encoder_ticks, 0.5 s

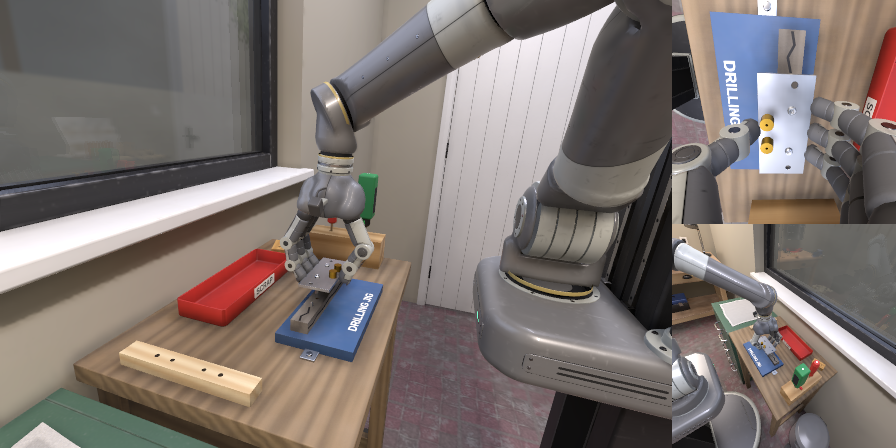R joints -91 44 -99 131 28 77 -58, 429 74 940, 4 0 -100, 100 0 4, 50, tips 0 -38 176, 30 36 178, 0 36 178, -30 36 178. Torso joints 674. Camera 242 616 1200, 29 -91 -29, -95 -32 5
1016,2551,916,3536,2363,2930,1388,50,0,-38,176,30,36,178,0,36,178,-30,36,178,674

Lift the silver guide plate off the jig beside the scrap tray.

1063,2479,999,3450,2308,2907,1278,35,0,-14,169,30,24,175,0,24,175,-30,24,175,674
